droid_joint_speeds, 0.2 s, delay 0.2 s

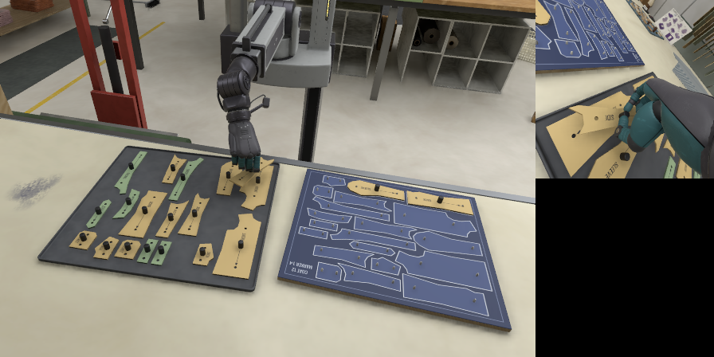R joints 5 85 23 21 -55 -38, 639 17 56, -2 0 -100, 90 43 -2, 0, tips 18 36 104, 19 59 104, 7 32 73, -8 29 67, -17 31 59. Torso joints 599. Base. Camera 1451 154 685, -78 -8 -62, -14 99 4

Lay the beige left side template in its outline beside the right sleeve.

[-0.67, 0.01, 0.046, -1.26, -0.05, 2.11, 0.99, 0.000, 0.000, 0.000, 0.000, 0.000, 0.000, 0.000, 0.000, 0.000, 0.000, 0.000, 0.000, 0.000, 0.000, 0.000, 0.000, 0.000, 0.000, 0.00]
